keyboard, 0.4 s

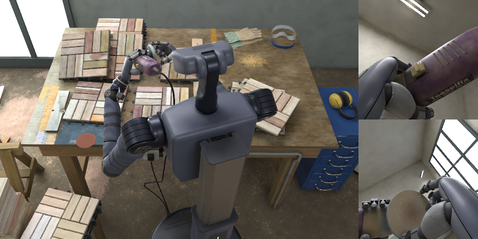R -106 998 1276, -85 -12 -52, -37 -56 74, 58, tips 15 -2 125, 15 99 125, 6 44 71, -10 40 63, -21 39 57. L -125 954 1186, 92 -10 37, 24 91 -35, 43, tips 17 -8 125, 20 -67 124, 4 -63 125, -13 -68 122, -28 -78 109. Base. Camera 1380, 0 75 66, 100 -1 0

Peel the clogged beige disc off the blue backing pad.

R> d11 w5 thumb 0 -1 0 L> x15
